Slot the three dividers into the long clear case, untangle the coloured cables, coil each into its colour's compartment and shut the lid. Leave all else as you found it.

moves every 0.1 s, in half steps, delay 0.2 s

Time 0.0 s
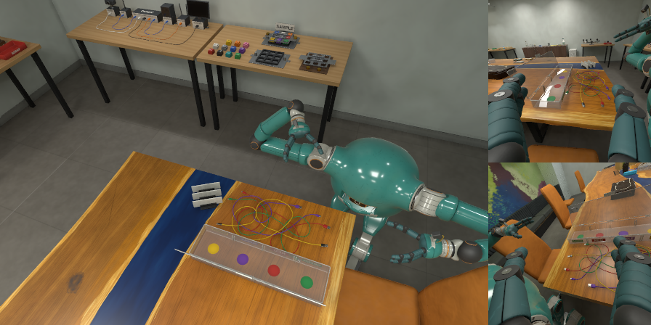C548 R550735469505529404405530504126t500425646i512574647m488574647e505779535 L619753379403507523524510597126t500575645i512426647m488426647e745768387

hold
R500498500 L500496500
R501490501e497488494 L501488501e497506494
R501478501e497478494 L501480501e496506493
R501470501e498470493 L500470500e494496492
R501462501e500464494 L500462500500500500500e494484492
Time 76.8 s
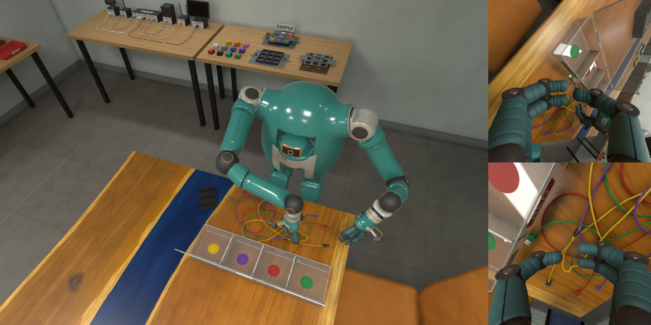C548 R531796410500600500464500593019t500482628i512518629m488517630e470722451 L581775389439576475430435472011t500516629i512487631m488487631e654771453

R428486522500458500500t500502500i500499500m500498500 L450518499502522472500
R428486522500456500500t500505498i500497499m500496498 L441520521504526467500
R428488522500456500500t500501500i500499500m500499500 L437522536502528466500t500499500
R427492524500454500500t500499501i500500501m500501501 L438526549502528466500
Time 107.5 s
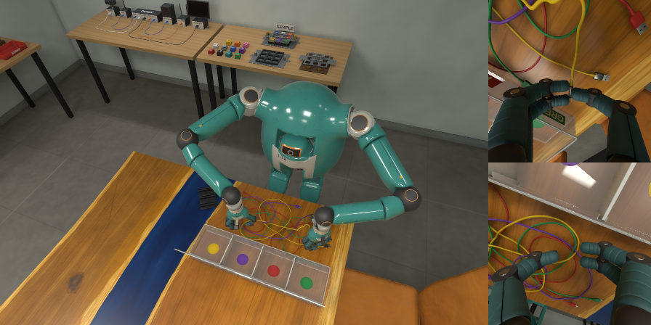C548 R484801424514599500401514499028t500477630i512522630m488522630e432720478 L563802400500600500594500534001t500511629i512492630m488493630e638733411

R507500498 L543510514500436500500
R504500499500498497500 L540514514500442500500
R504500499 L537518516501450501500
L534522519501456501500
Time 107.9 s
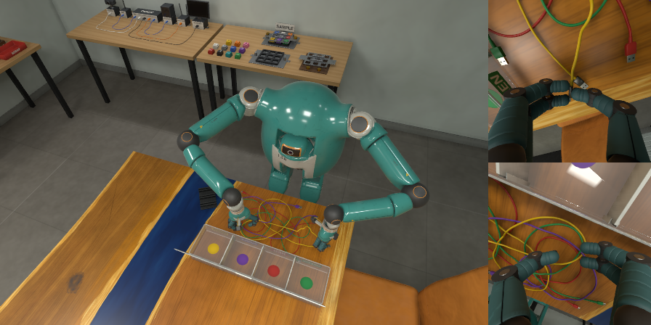C548 R486801423517599500401517497028t500477630i512522630m488522630e432720478 L573804403500600500567500574001t500511629i512492630m488493630e647734416

L530526518500460500500e527502518
L526524517500468500500
L519518512500476500500
L510510507500486500500
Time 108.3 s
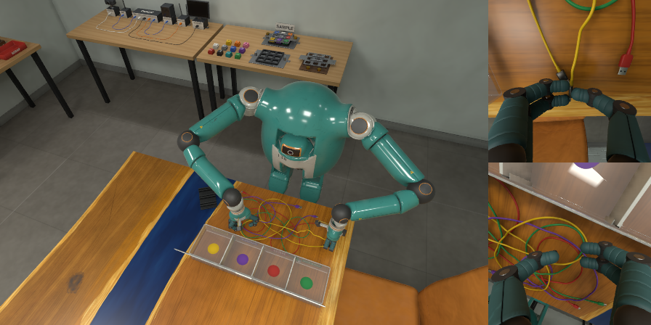C548 R486801423518598500402518496028t500477630i512522630m488522630e432721478 L580809407500600500539500592001t500511629i512492630m488493630e653735420

hold
hold
hold
R500504500500498500500 L500504500t500498499i500502499m500502499
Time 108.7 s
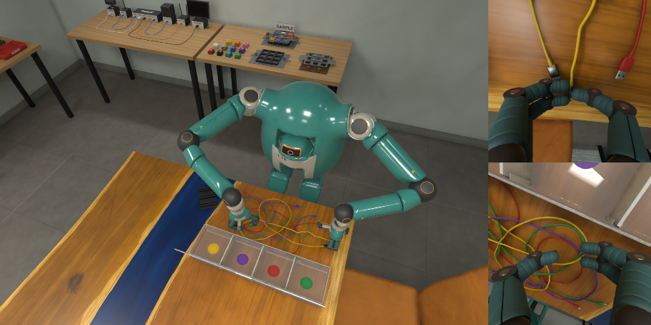C548 R486801423518598500402518496028t500477630i512522630m488522630e432721478 L582811408500600500531500595001t500511629i512492630m488493630e654735421

R501506501500494500500 L500508500t500499500i500501500m500501500
R501510501501492499500 L500508500t500502500i500498500m500498500
R500512500501492499500 Lt500503500i500497500m500497500
R500512500500490497500 L500502500t500504500i500496500m500496500
R501510501499490499500 Lt500508500i500492500m500491500
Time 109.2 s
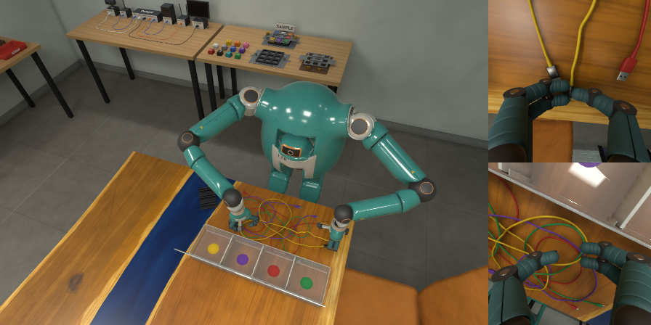C548 R486803423518598502402518492028t500477630i512522630m488522630e433722478 L582812408500600500531500595003t500512630i512491630m488492631e654736421

R500510500 Li500492500m500491500
R500510500500498500500 L500498500i500492500
R500512500 L500480500i500496500
R500514500 L500460500i500498501
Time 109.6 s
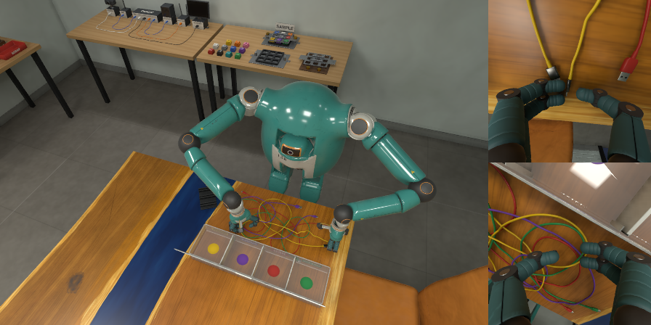C548 R487805423519598502403519487028t500477630i512522630m488522630e433723477 L582812408500600500531500595019t500520630i512484630m488483630e654736421

R500512500 L496450501
R501510501 L493448504
R500506500 L482442510t500499500
L472438517
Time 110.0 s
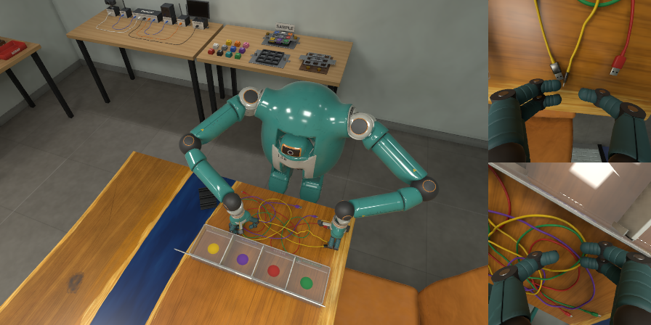C548 R487808423519598503403519486028t500477630i512522630m488522630e433725477 L581804409500600500531500595022t500521630i512481631m488481630e654731420

L462438522
L462440522
L469454517
L480470512
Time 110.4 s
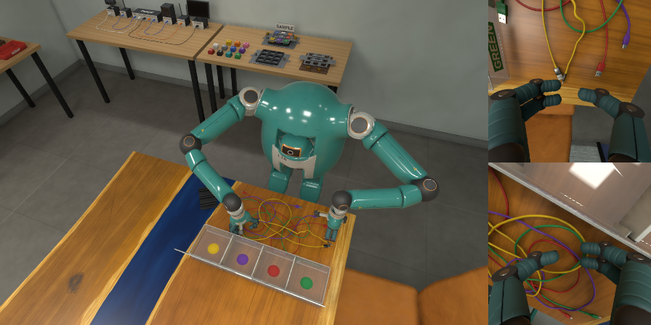C548 R487808423519598503403519486028t500477630i512522630m488522630e434725477 L575790412500600500531500595022t500520630i512481631m488481630e649729416

L490486507
hold
hold
hold
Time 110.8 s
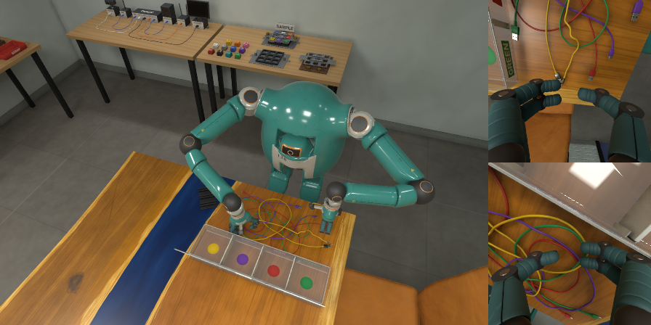C548 R487808423519598503403519486028t500477630i512522630m488522630e434725477 L571784414500600500531500595022t500520630i512481631m488481630e646728414

hold
hold
R500502500
R500504500
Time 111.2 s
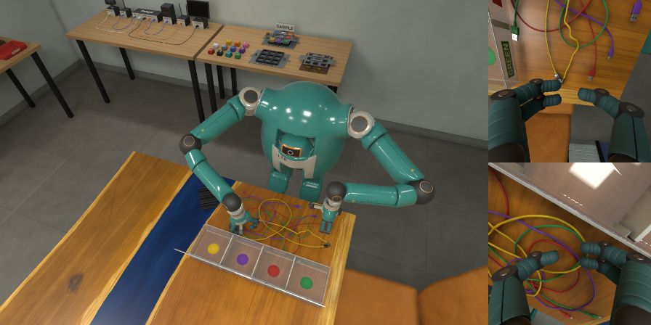C548 R487808423519598502403519486028t500477630i512522630m488522630e434725477 L571784414500600500531500595022t500520630i512481631m488481630e646728414

R501506501
R500506500
R500508500
R500508500
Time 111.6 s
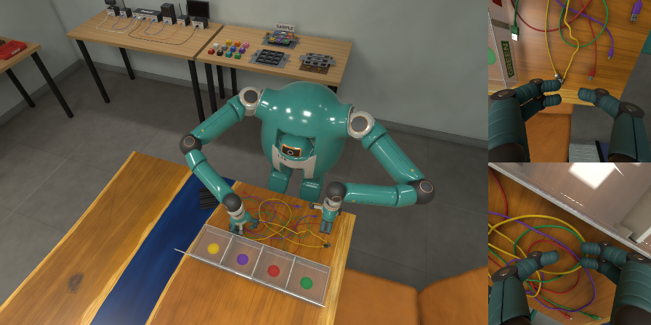C548 R487809424519598503403519486028t500477630i512522630m488522630e434725477 L571785414500600500531500595022t500520630i512481631m488481630e646728414

R500506500
R500506500
R500508500
R500508500
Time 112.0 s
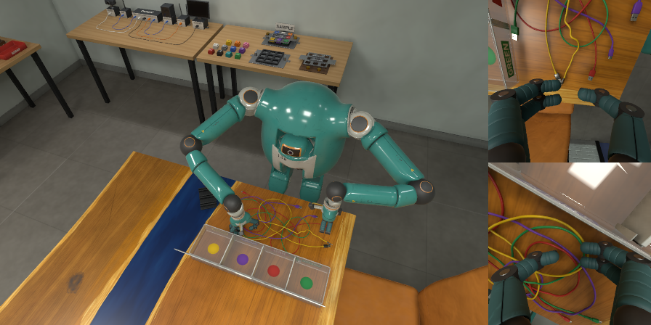C548 R487811423519598503403519486028t500477630i512522630m488522630e434726477 L571785414500600500531500595022t500520630i512481631m488481630e646728414

R500506500
R500500500m500501501
hold
Ri500501501
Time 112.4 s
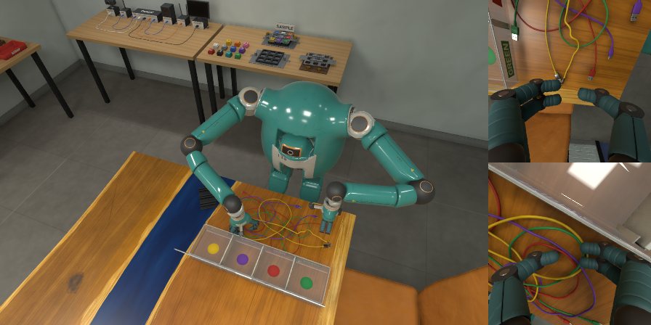C548 R486812423519598503403519486028t500477630i512522630m488521630e434727477 L571785414500600500531500595022t500520630i512481631m488481630e646728414

Rm500502502
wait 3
R496500501i500500501
R492502503500498497500
R487502504
R486504506500500500500
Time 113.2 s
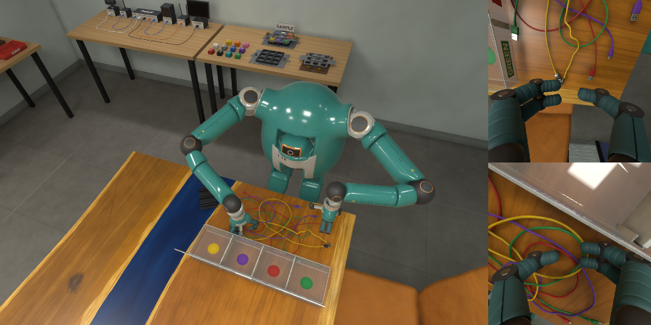C548 R486811424519598503403520486028t500477630i512522631m488521631e434727478 L571785414500600500531500595022t500520630i512481631m488481630e646728414

R486504506i500501500m500503501
R486504506
hold
R496502501m500504502
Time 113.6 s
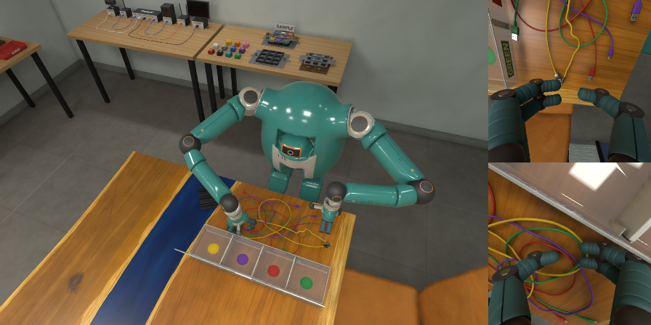C548 R483811425519598503403520486027t500477630i512521630m488520630e432726480 L571785414500600500531500595022t500520630i512481631m488481630e646728414

hold
Ri500502500m500505502
hold
Rm500505502
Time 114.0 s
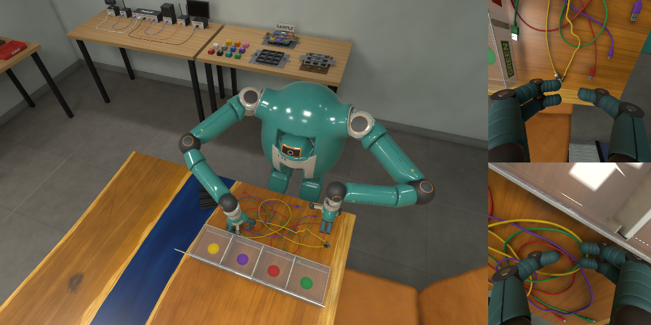C548 R483811425519598503403520486027t500477630i512521630m488521630e432726480 L571785414500600500531500595022t500520630i512481631m488481630e646728414

Ri500502501
Rm500505502
R500500500
R500498500
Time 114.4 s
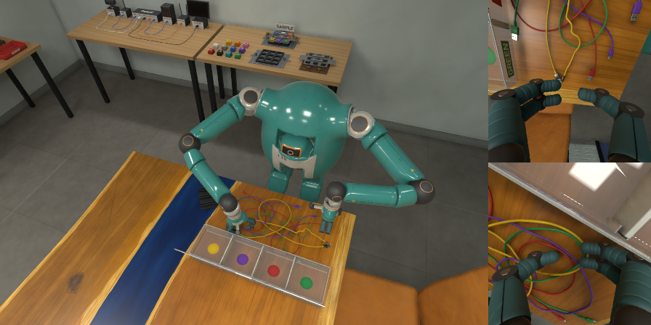C548 R483811425519598503403520486028t500477630i512522630m488521630e432726480 L571785414500600500531500595022t500520630i512481631m488481630e646728414

R497496500m500505502
R494494500501500501500m500504502
R497492500i500499500
Rm500498500
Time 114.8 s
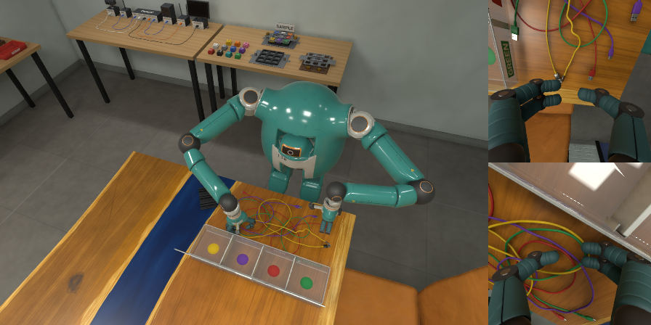C548 R483811425519598503403519486031t500477630i512523631m488526632e432726480 L571785414500600500531500595022t500520630i512481631m488481630e646728414

Rm500496499
Rm500496498
hold
hold
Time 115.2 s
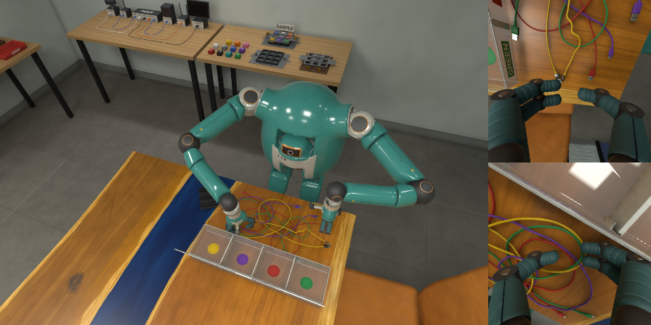C548 R483810425519598503403519486029t500477630i512522631m488523631e432725480 L571785414500600500531500595022t500520630i512481631m488481630e646728414

R501500501
R501500504
R500500508
R500500511
R500502508
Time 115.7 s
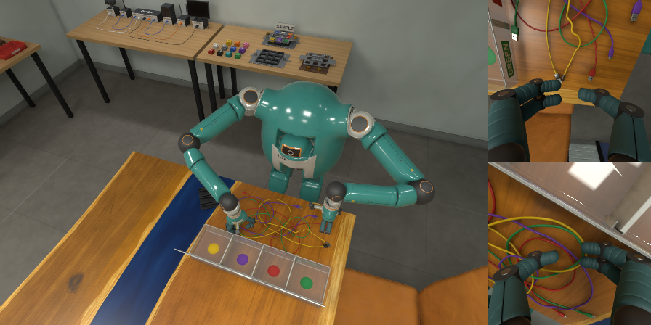C548 R483810426519598503403519486029t500477630i512522631m488522631e431725480 L571785414500600500531500595022t500520630i512481631m488481630e646728414

R500504503
R500506500
R500506500
R500506500
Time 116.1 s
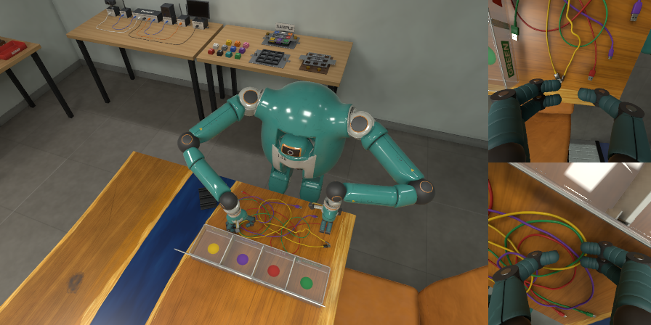C548 R483811427519598503403519486029t500477630i512522631m488522631e431725481 L571785414500600500531500595022t500520630i512481631m488481630e646728414

R501506499
R501508499
R500500500
hold
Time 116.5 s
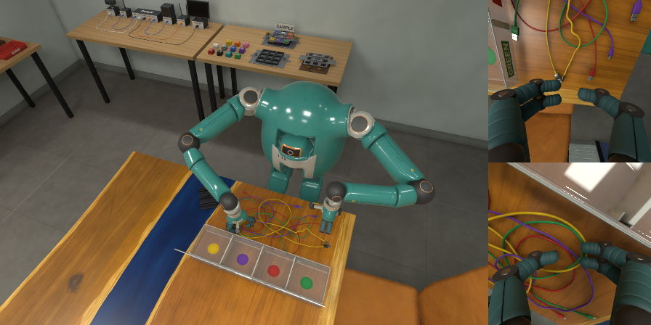C548 R483812427518598503403519486028t500477630i512522630m488521630e431726481 L571784414500600500531500595022t500520630i512481631m488481630e646728414

Rm500501501
Rm500501501
hold
Rm500501501
hold
R497500500
R496502501499502499500m500501501
R492502503
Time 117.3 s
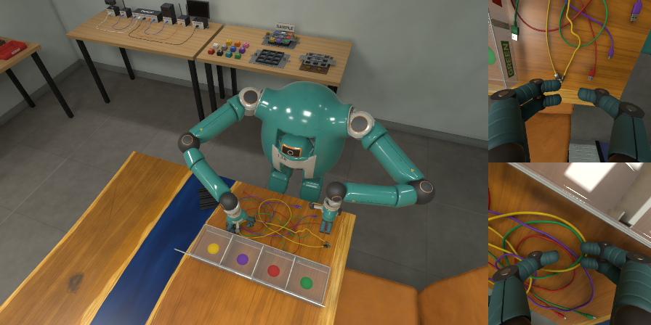C548 R483811427519598503403519486028t500477630i512522631m488522630e431726481 L571785414500600500531500595022t500520630i512481631m488481630e646728414

R487502504
R486502506
R486502506
R490502504m500501500
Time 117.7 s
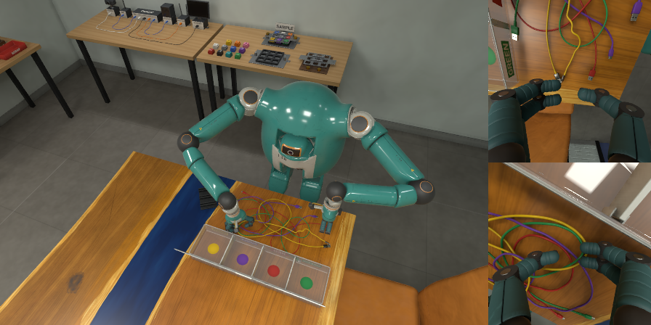C548 R481811428519598502403519487028t500477630i512522631m488522631e430726483 L571785414500600500531500595022t500520630i512481631m488481630e646728414

hold
R499502501i500501500
hold
R500500500
